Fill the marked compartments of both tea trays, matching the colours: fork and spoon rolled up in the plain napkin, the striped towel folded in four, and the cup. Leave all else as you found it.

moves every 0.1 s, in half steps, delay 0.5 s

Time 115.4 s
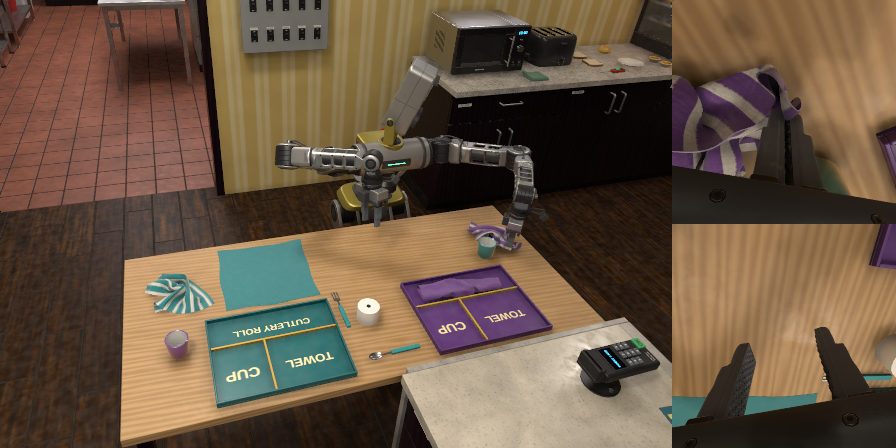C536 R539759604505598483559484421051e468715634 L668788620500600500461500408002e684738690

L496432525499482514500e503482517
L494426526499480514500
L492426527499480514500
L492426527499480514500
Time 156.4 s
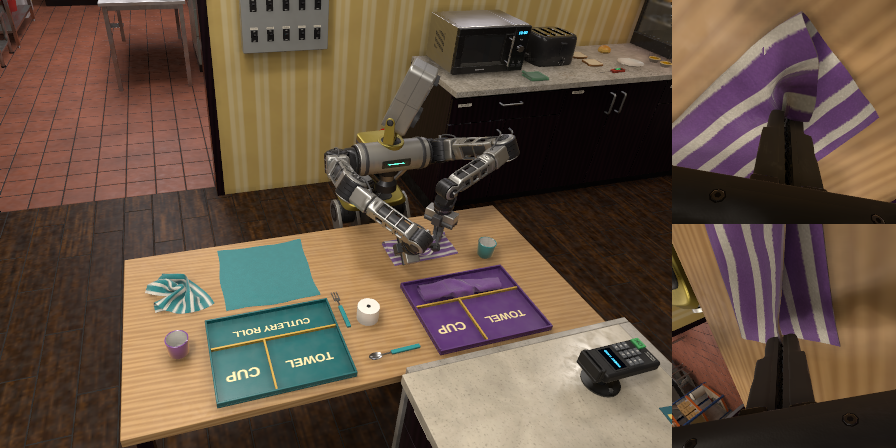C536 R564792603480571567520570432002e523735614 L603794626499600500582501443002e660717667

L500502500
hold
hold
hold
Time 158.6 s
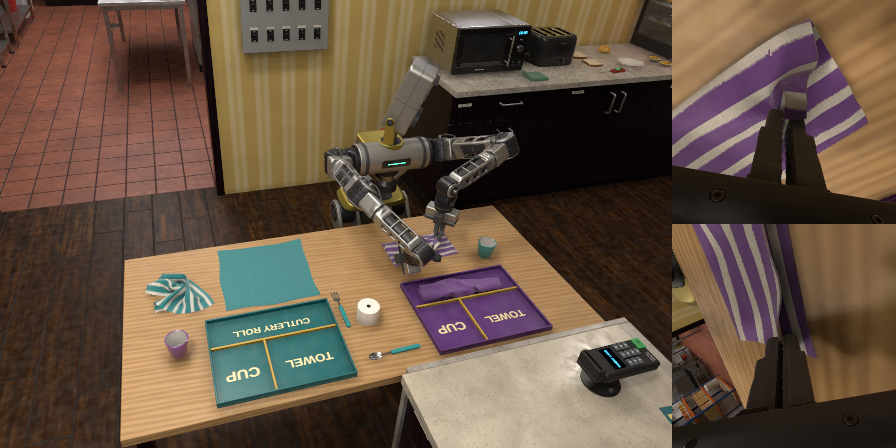C536 R565795601479568570519574435002e530739615 L603790627500600501586501448036e660716668

hold
L501496502
L503490501
L504482503
L505476504499500498500
L507472508497502499500
L509468511497504499500e507480521
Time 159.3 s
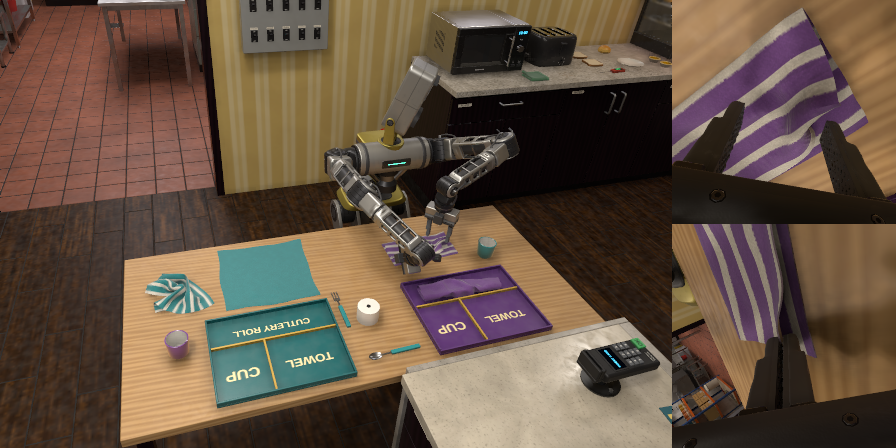C536 R565795601479568570519574435002e530739615 L604790627500600501586501448064e660716668

L517466518500506500500
L522464522502508499500
L526462527500512500500
L529462527500514500500
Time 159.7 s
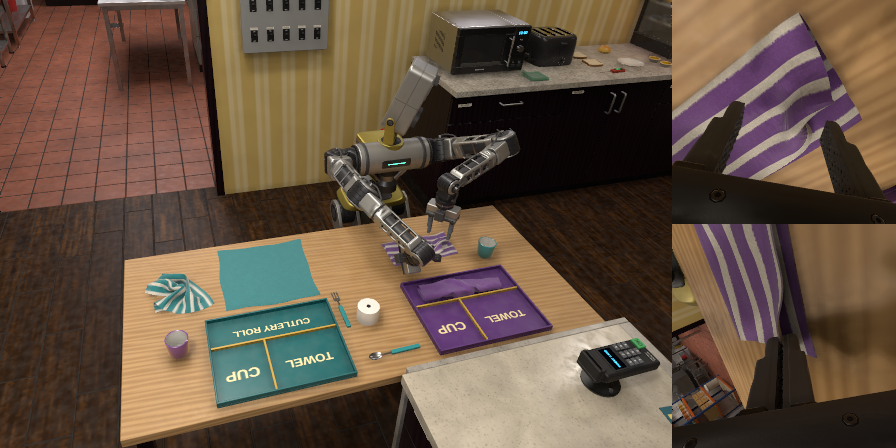C536 R565795601479568570519574435002e530739615 L604786628500600500586500448064e661714670

L532460528500514500500
L530462529502512499500
L527464528502512499500
L525468525500512500500
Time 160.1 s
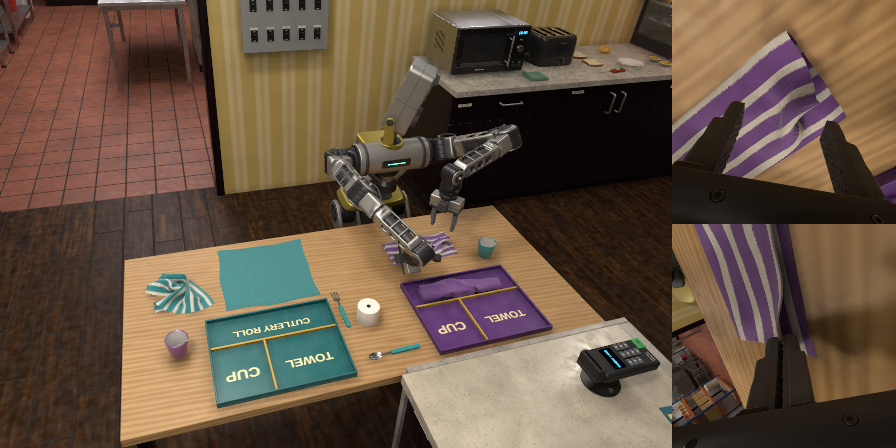C536 R565795601479568570519574435002e530739615 L608778632500600499583499444064e665711677

L520476519500508500500e513494527
L513486511502504499500
L506494503502502499500
hold
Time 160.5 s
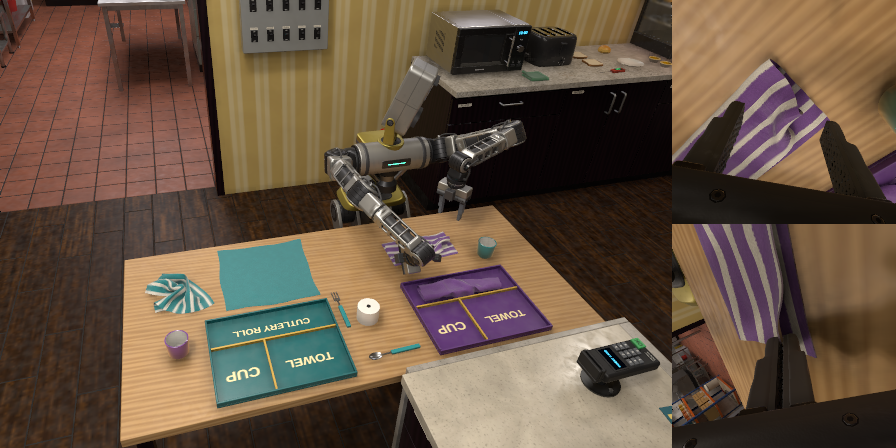C536 R565795601479568570519574435002e530739615 L615770638500600499577500436064e671710685

hold
hold
L498506497500504500500
L496514493500510500495
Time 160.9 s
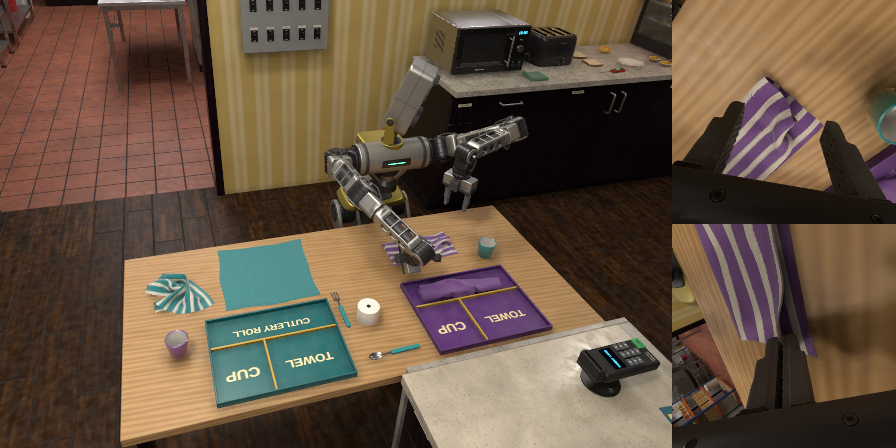C536 R565795601479568570519574435002e530739615 L618765642500600500573500432064e673710689

R500500500502500499500 L492526486500518500500
L487536482500526500500
L486544478500530500500
L486546476500530500495
L486544476498528501500
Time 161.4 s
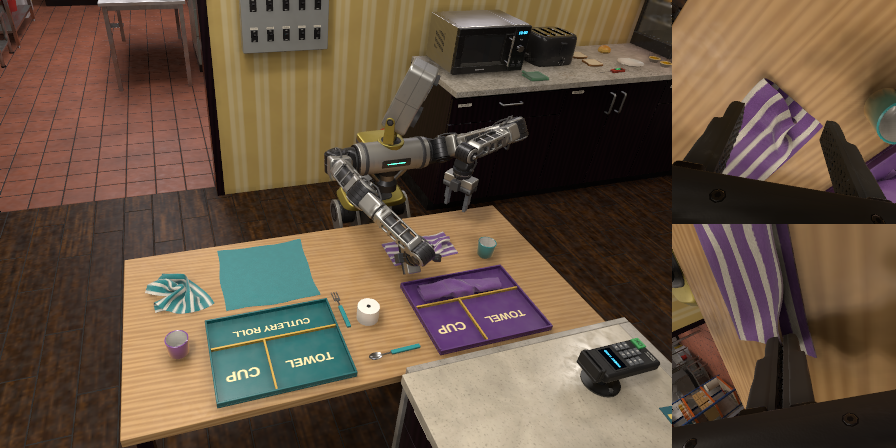C536 R565795601479568570519574435002e530739615 L618766641500600500571500430063e673710688

L487542477498526501500e490516474
L490538478500524500500e489512476
L492534477500522500500
L493530479500518500500
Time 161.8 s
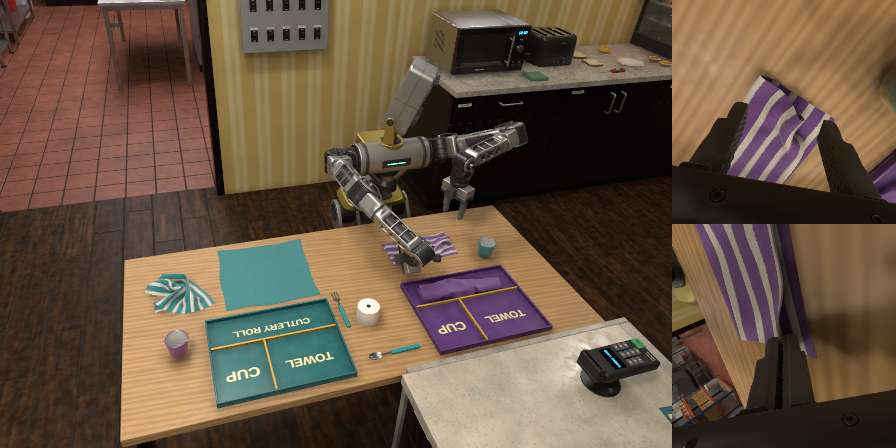C536 R565795601479567571519574435002e530739615 L615776637500600500554500416054e671714682

L494526481500516500500
L496520484500512500500
L497514490500506500500
hold
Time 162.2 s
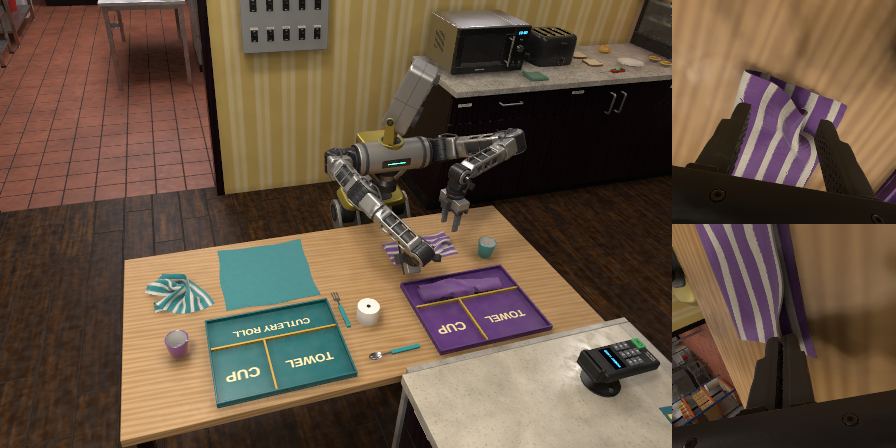C536 R565795601479567571519574435002e530739615 L613783632500600500539500408054e669718676

hold
hold
L500502500498496501500
L497506499498488501500
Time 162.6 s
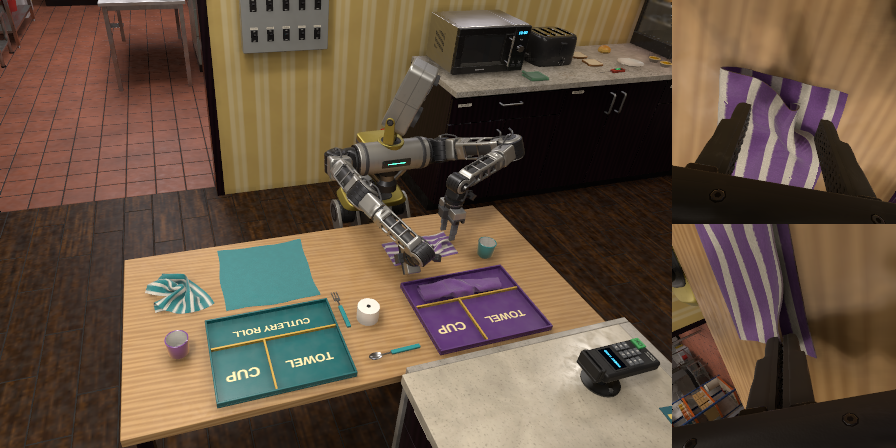C536 R565795601479567571519574435002e530739615 L612788628500600500529500404054e667721672

L496512500500478500500
L494514501500472500500
L496516500500470500500
L496516500500472500500e494496497
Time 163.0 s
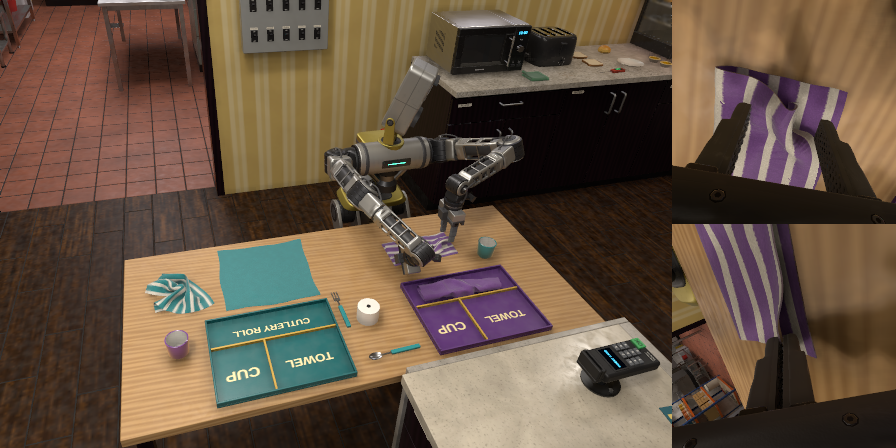C536 R565795601479567571519574435002e530739615 L612789628500600500530500405054e668721672

L496518500500480500500
L496518500500488500500
L498518501
L500516500501500502495
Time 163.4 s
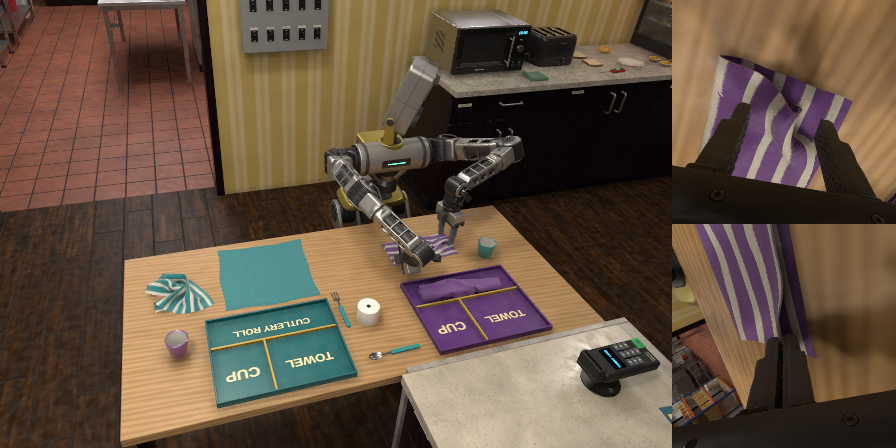C536 R565795601479567571519574435002e530739615 L611792628500600499548499412054e667721671

L499512503
L498506505500500500495
L497502506
L495500507500500500495
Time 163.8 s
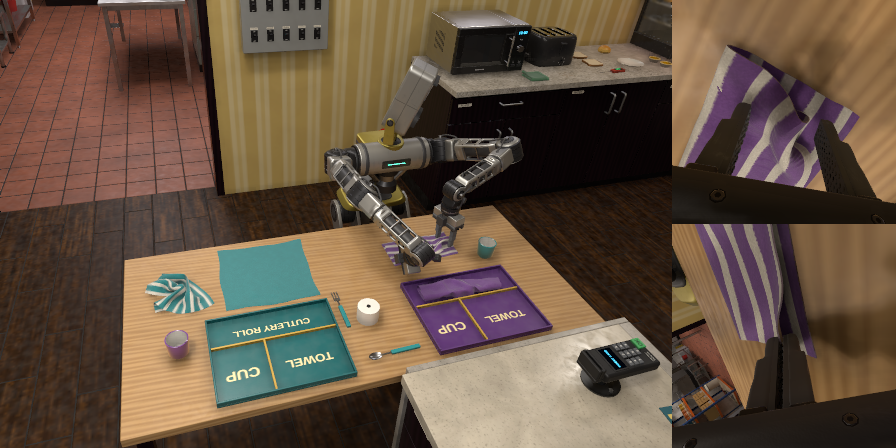C536 R565795601479567571519574435002e530739615 L610796628500600500557500418054e666722670

L495500507
L494498506500500500495
L496498505
L497500504500500500495
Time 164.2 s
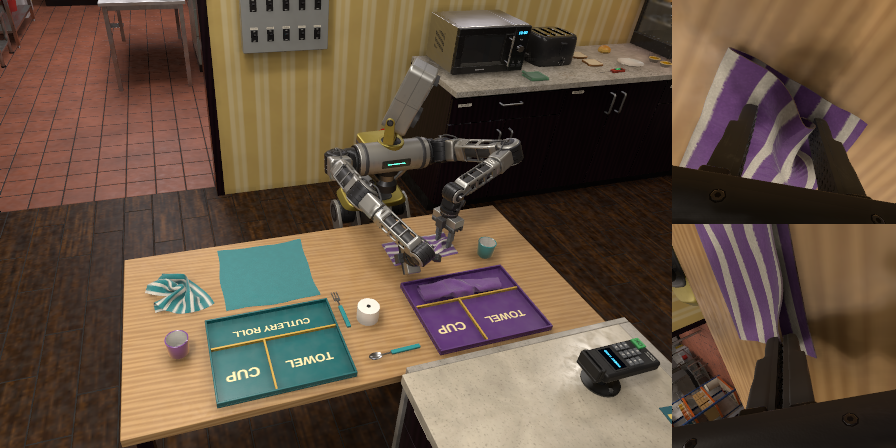C536 R565795601479567571519574435002e530739615 L610798629500600500557500418044e666723670

hold
hold
hold
hold
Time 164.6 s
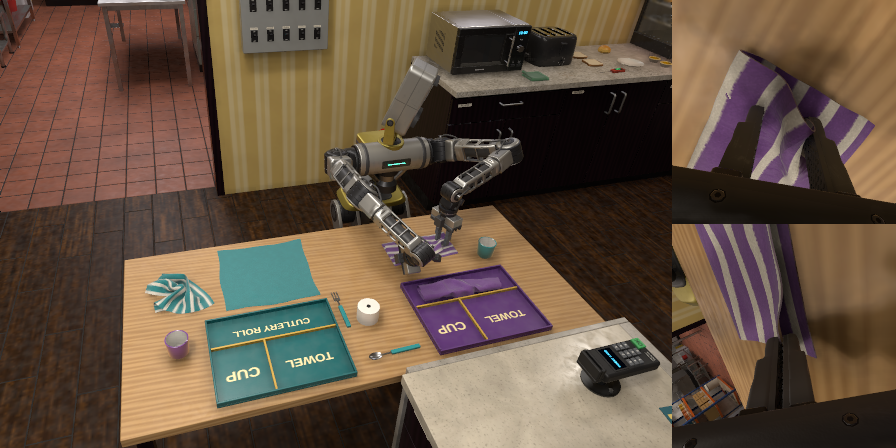C536 R565795601479567571519574435002e530739615 L609797631500600500557500418034e666722670

L500502500
L500504500
L500506500
L500506500
L500504500
L502502499500500500506
L503504496
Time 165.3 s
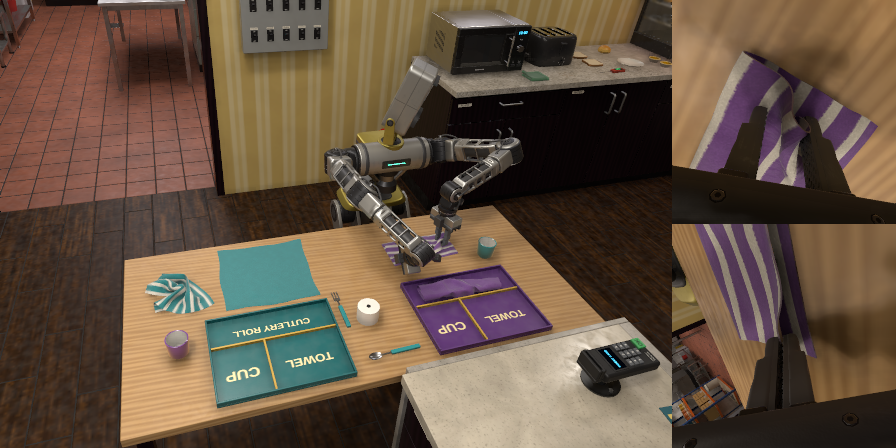C536 R565795601479567571519574435002e530739615 L609798631500600500557500418029e666722670

L504504495500500500507
L503502494
L505504493500500500506
L505504493
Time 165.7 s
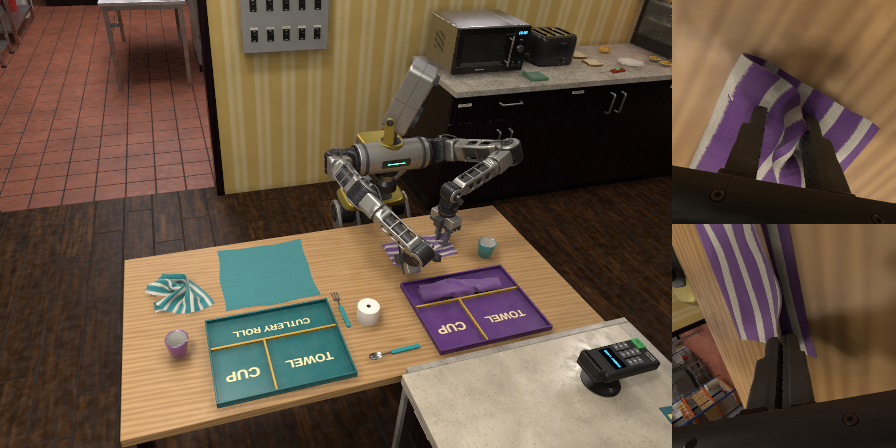C536 R565795601479567571519574435002e530739615 L609798631500600500557500418035e666723670

L506504494500500500506
L506504494
L504504495500500500507
L506504494
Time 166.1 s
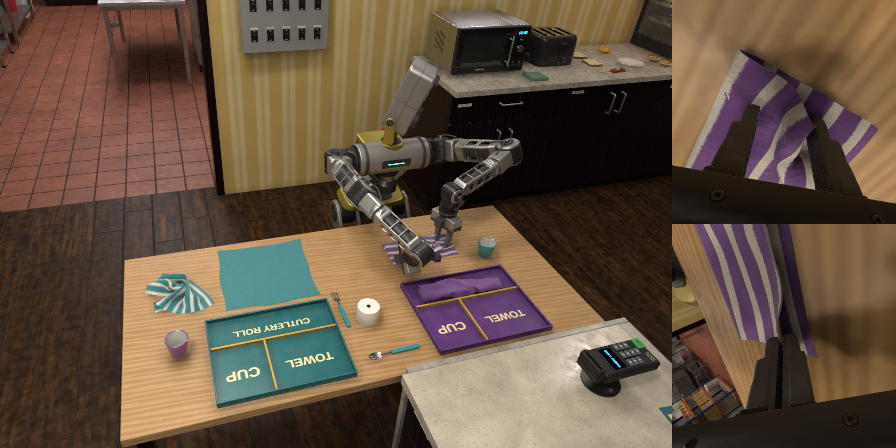C536 R565795601479567571519574435002e530739615 L609798629499600500556500417046e666723670

L506504494500498500506
L505504493
L505504493500500500506
L506506494
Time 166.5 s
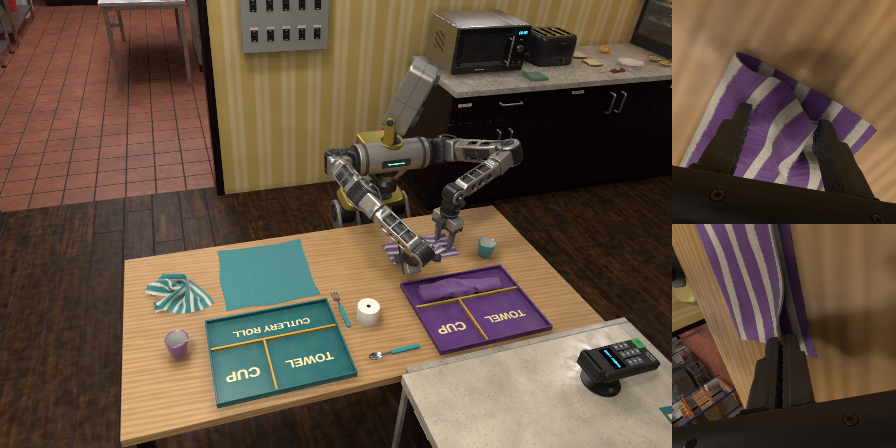C536 R565795601479567571519574435002e530739615 L610798628499600499556500417059e666723670

L506504494502500499506
L506504494
L504504495
L503504498500500500500
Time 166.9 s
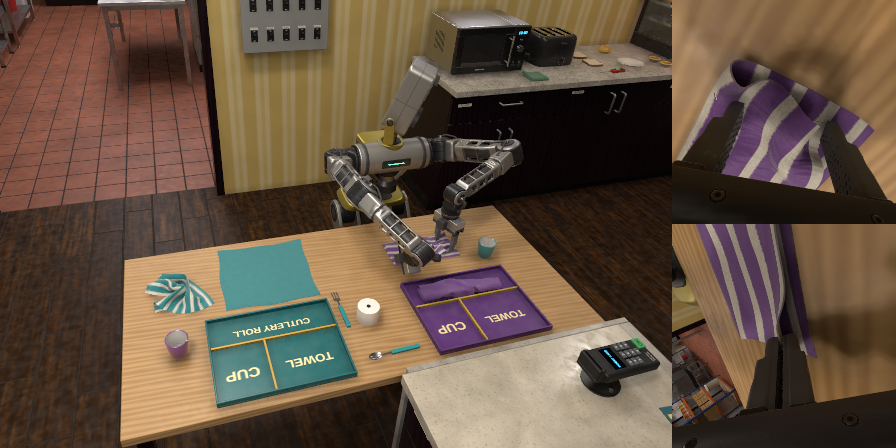C536 R565795601479567571519574435002e530739615 L611798627499600499557500418070e666724670

L502504499
hold
hold
L500500500
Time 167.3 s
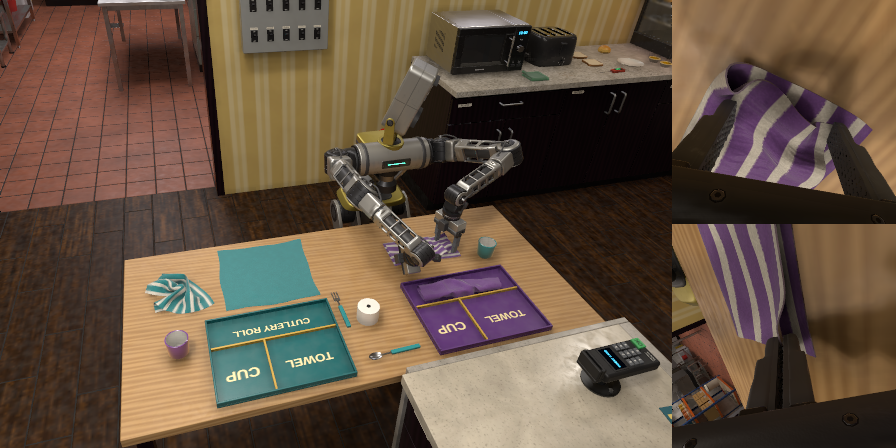C536 R565795601479567571519574435002e530739615 L612798626500600500557500418076e666724670

L502496499
L502486499
L500478500
L500474500
L502472503
L507468508502502499500
L511462515502504499495
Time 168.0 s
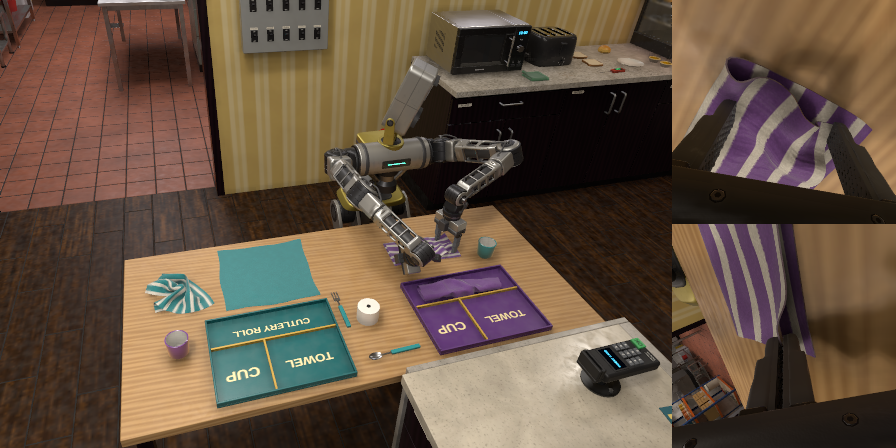C536 R565795601479567571519574435002e530739615 L612797626500600500557500418076e667724670

L515458523500506500500e515476531
L520454532500508500494e519476538
L522452536500510500500
L524452535500510500500
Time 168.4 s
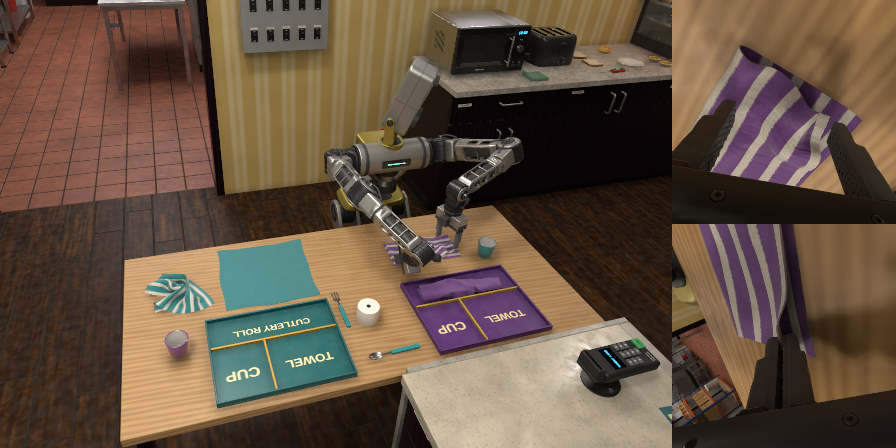C536 R565795601479567571519574435002e530739615 L612792626500600500557500418076e667721672

L523454533500510500500
L519458530502508499495
L515468523502506499500
L511480515
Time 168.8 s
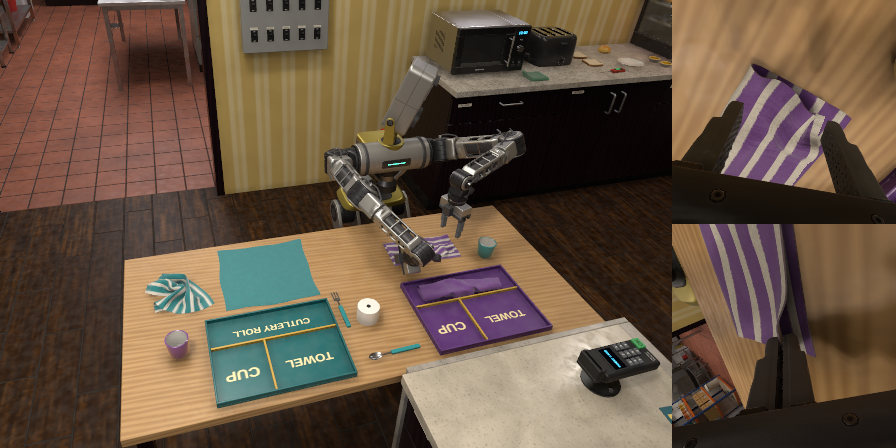C536 R565795601479567571519574435002e530739615 L616782632500600500552500415065e671717680

L506492506500502500500
L501498502
hold
hold
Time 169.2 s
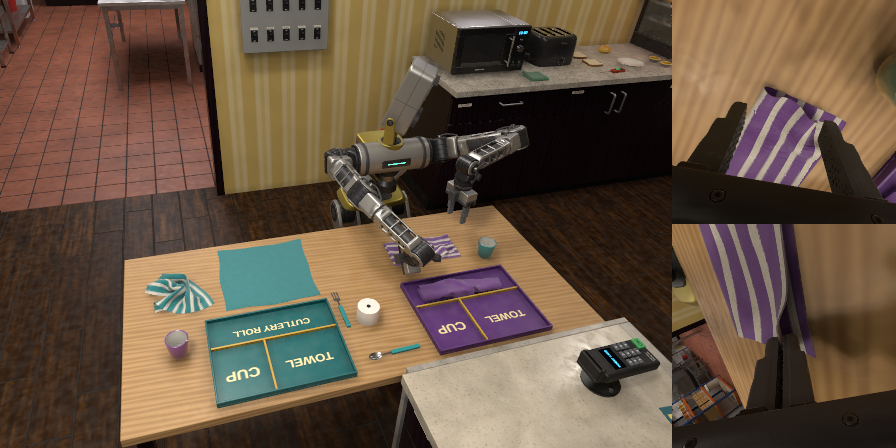C536 R565795601479567571519574435002e530739615 L621772639500600500546500411060e675716687

R500500500500500500512
hold
hold
hold
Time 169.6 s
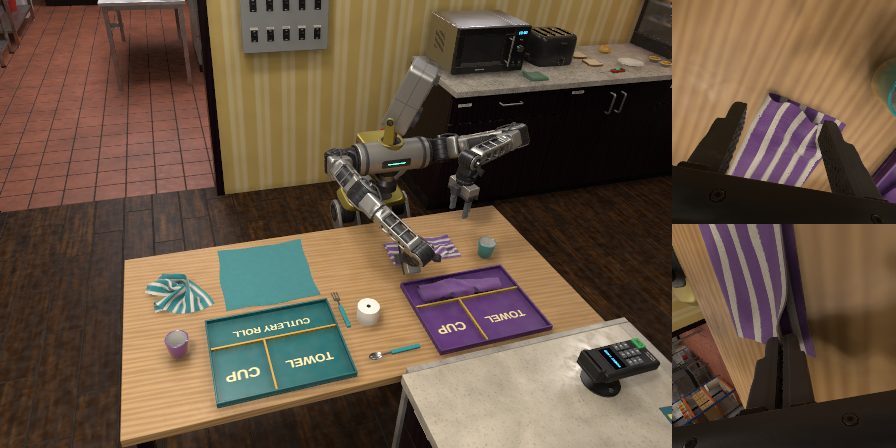C536 R565795601479567571519574435002e530739615 L622771640500600500545500411060e676716688

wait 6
R499498498498500501500 L498498497500506500500
R501496497497500499500 L494498494500512500500
R502492495495500498500 L490498490500520500500
R500488491492498498500 L487496485500526500500
R499488489490498499500 L486496483500530500500e485494481
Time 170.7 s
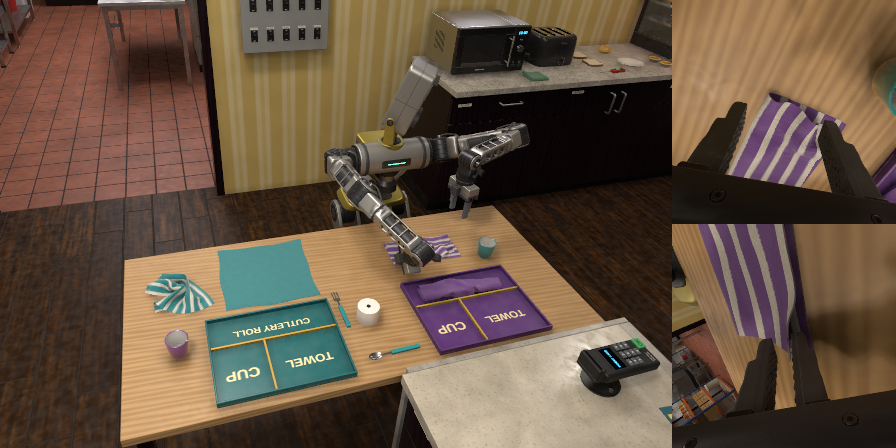C536 R565795601479567571519574435014e530739615 L622771640500600500545500411060e676716688

R501488490489500497500 L486496483500532500500
R500486491489500497500 L483496482500534500500
R497484490489500497504 L483496482500534500500
R492482491488500495500 L483500482500534500500
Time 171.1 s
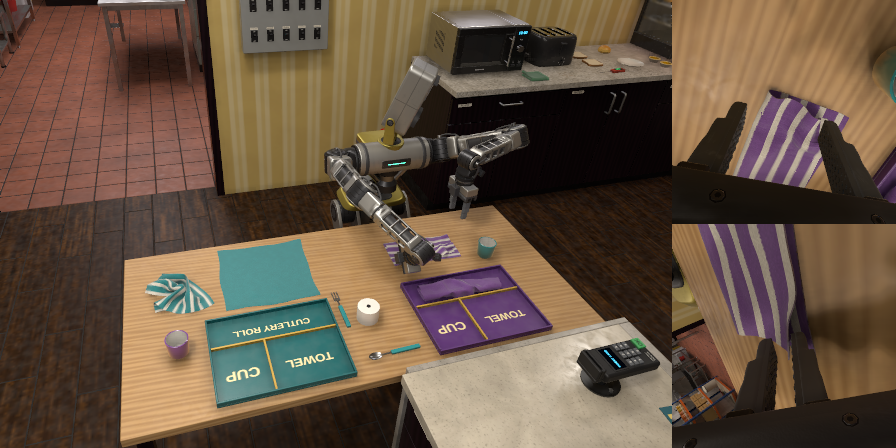C536 R565794601479570569520572433014e530737615 L620770639500600500535500406060e674716685

R487478493485500494504 L480504484500534500503
R481474495484500495500 L478506485500534500500
R478474494484500495504 L478508485500534500500e484500479
R478474494484500495500 L478510485498534501500
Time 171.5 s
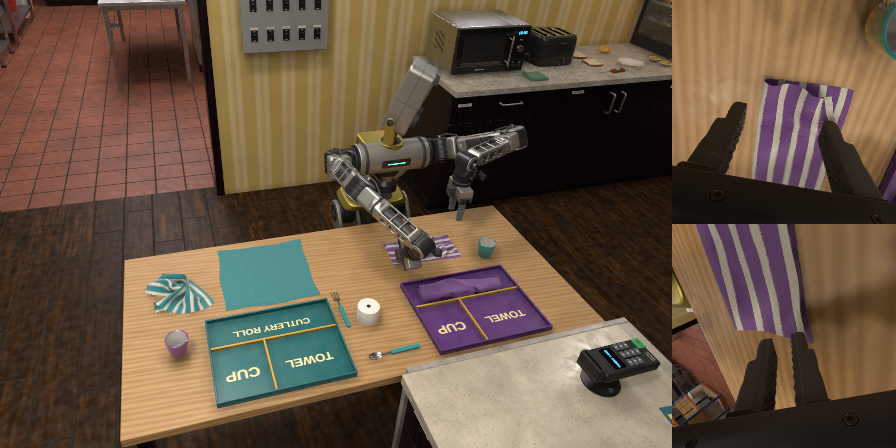C536 R564791598480575563522566428015e527732615 L617769635500600500511500401060e671715681

R476472495481500495504e447470507 L478510485498532501504
R476472495481500495500 L476510486500532500500
R476472495483500494505 L476508486500534500500
R478472494484500495500 L478508485500534500500
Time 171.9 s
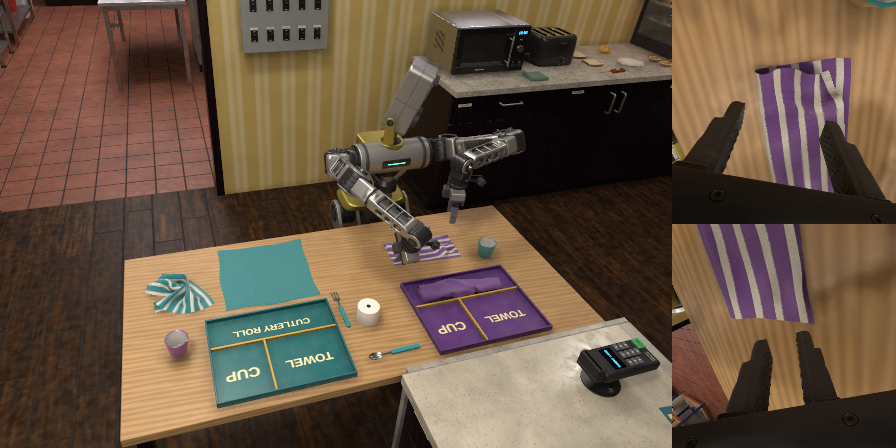C536 R561785597484583553524555420026e519723616 L612771631500600501482501402063e668716676

R478472494482500496500 L479510487500534500500
R475472493481500495500 L476510486500532500500
R472472495483500494505 L476512486498532501505
R465474499483496494500 L476516486498534501500e481504483
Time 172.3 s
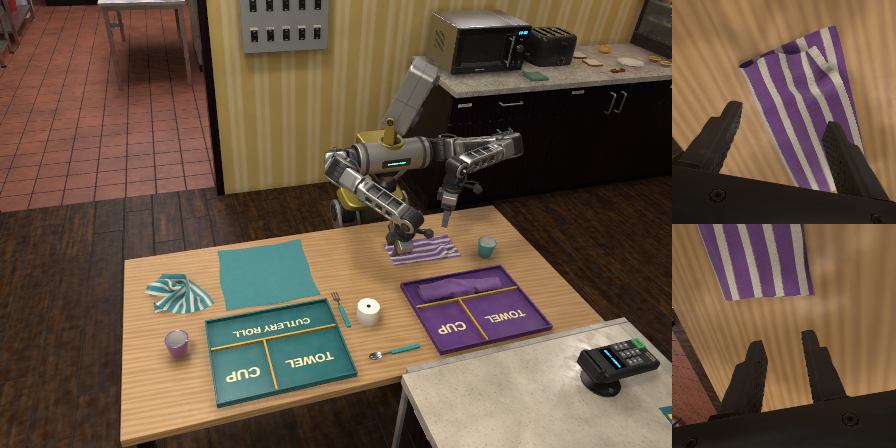C536 R556779595487591541526542413035e508716619 L607772627500600500457500409067e664718671

R457476501484494495500 L477520488500534500500
R446478503485492494500 L475524489500532500500
R438480505485490494500e421508526 L475528489500530500500
R437480506483488494500e416520526 L475528489500532500500
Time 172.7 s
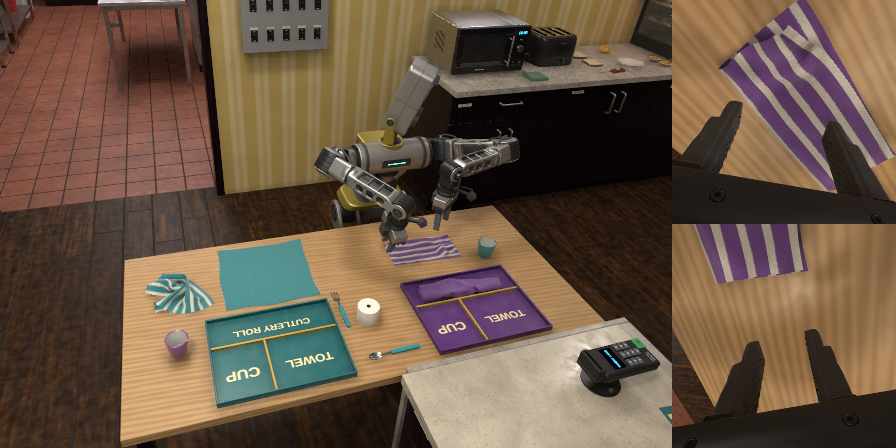C536 R551774594491595529528531409040e499710623 L602774625500600500439500421069e661720666

R438478505483488494500 L476528490500532500500
R441480505485488494500 L478528489498530501500
R446482505486490496500 L479526491498528501500
R459486505489492497500 L484520493500520500500
